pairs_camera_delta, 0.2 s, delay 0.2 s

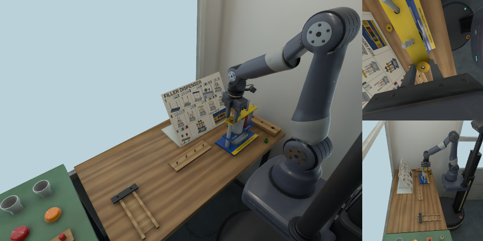R 238 -13 938, 3 79 62, 56 50 -66, 37. Base. Camera 778, -3 -79 -62

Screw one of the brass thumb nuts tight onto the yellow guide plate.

position x=-1 y=+0 z=+0 rotation rx=-1.4 ry=-38.2 rz=-29.9 | base forward=+0 left=+0 turn_left=+0.0
